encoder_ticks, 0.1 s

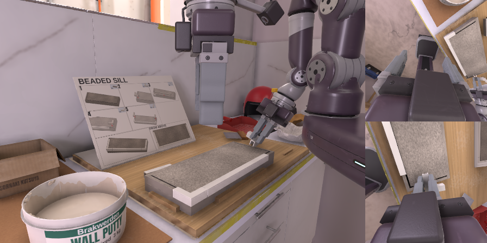R joints 78 -2 43 145 -65 -32 -62, 198 -320 97, 50 -2 -87, 64 -67 38, 15. L joints -17 15 1 109 0 56 17, 405 83 257, 0 0 -100, 0 -100 0, 94. Torso joints 738. Base. Camera 440 421 312, 0 -98 -22, -100 0 1
2933,2025,2539,3701,1306,1684,1341,15,1854,2220,2055,3286,2048,2679,2241,94,738,0,0,2048

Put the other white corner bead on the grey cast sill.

3020,2051,2555,3703,1134,1663,1389,0,1854,2221,2054,3287,2048,2679,2242,94,738,0,0,2048
